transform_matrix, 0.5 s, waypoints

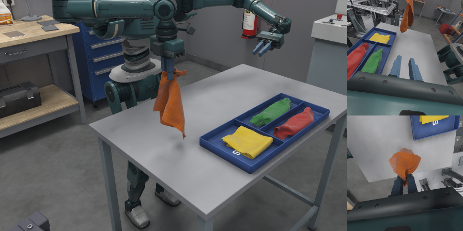R 480 -259 277, 0 1 -100, 100 0 0, 12. L 456 286 218, 1 -92 -40, -100 -1 -2, 21. Base. Camera 1197 -885 665, -65 58 -49, 68 74 -2
right matrix: 0.005 1.000 0.002 0.480 1.000 -0.005 0.009 -0.259 0.009 0.002 -1.000 0.277; gripper: 0.012
left matrix: -0.015 -1.000 0.013 0.456 -0.399 -0.006 -0.917 0.286 0.917 -0.019 -0.399 0.218; gripper: 0.021
base: 0.000 0.000 0.000

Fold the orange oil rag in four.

right matrix: 0.005 1.000 -0.002 0.464 1.000 -0.005 0.003 -0.212 0.003 -0.002 -1.000 0.342; gripper: 0.007
left matrix: -0.014 -1.000 0.012 0.450 -0.357 -0.006 -0.934 0.272 0.934 -0.018 -0.357 0.221
